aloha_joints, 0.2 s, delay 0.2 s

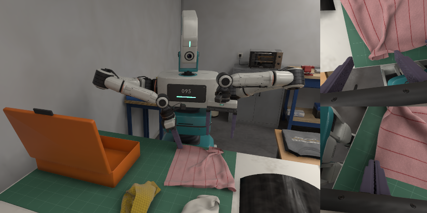R joints 114 31 -112 137 -84 49 5, 264 -15 27, -4 34 -94, 99 11 0, 2. L joints 124 51 -98 136 -64 88 75, 292 175 125, 3 0 -100, -14 -99 0, 100. Torso joints 404. Base. Camera 1317 96 629, -92 -19 -34, -19 98 -1
[2.160, 0.893, -1.718, 2.366, -1.122, 1.530, 1.302, 0.78, 1.987, 0.534, -1.960, 2.385, -1.469, 0.853, 0.095, 0.01, 0.404, 0.000, 0.000, 0.000]

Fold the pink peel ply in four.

[2.153, 0.885, -1.750, 2.385, -1.117, 1.501, 1.302, 0.78, 1.987, 0.534, -1.959, 2.385, -1.468, 0.854, 0.094, 0.00, 0.404, 0.000, 0.000, 0.000]
